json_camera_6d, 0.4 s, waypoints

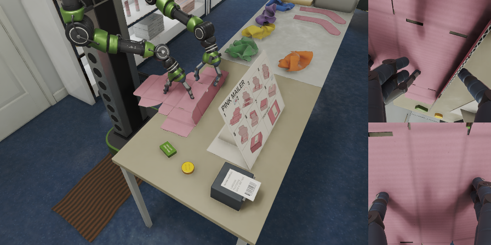R -28 -150 1269, 6 68 73, -91 -26 32, 126, tips 0 -76 145, 12 74 147, -12 74 147. L 108 -215 1248, -23 83 50, 92 35 -16, 77, tips 0 54 145, 12 -40 147, -12 -40 147. Base. Camera 1597, -5 -68 -73
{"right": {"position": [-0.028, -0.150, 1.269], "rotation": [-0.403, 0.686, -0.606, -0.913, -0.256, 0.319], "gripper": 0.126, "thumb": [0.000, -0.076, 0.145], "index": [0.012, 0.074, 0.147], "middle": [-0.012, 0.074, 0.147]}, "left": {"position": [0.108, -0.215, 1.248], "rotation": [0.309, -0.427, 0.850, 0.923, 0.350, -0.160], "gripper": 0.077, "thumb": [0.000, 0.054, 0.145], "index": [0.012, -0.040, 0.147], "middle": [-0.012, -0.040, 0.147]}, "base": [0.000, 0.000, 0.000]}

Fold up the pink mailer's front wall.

{"right": {"position": [-0.029, -0.146, 1.273], "rotation": [-0.401, 0.686, -0.607, -0.915, -0.266, 0.304], "gripper": 0.118, "thumb": [0.000, -0.071, 0.147], "index": [0.012, 0.071, 0.148], "middle": [-0.012, 0.070, 0.148]}, "left": {"position": [0.152, -0.204, 1.233], "rotation": [-0.006, -0.471, 0.882, 0.932, 0.317, 0.175], "gripper": 0.065, "thumb": [0.000, 0.043, 0.146], "index": [0.012, -0.036, 0.147], "middle": [-0.012, -0.036, 0.147]}, "base": [0.000, 0.000, 0.000]}
